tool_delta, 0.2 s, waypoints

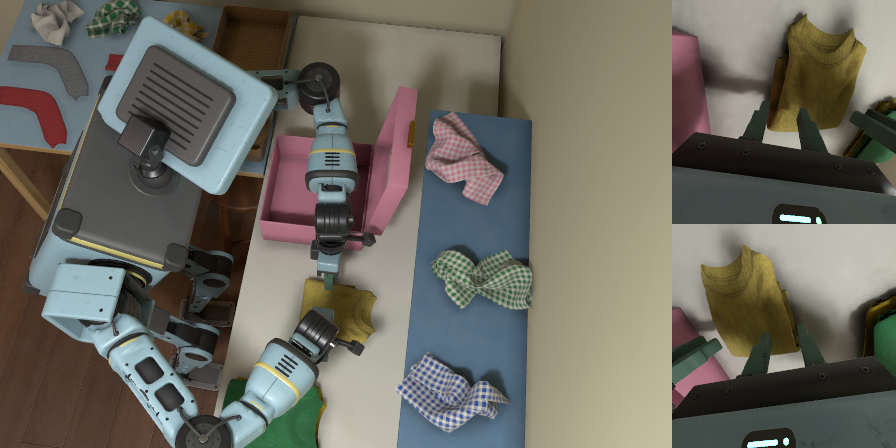R -42 1553 477, 4 97 26, -13 26 -96, 37. L -25 1554 622, -3 97 -25, -14 -25 -96, 39. Base. Camera 2399, -1 90 44, 100 1 0

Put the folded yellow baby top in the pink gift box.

R500502514 L501498513 B500500500
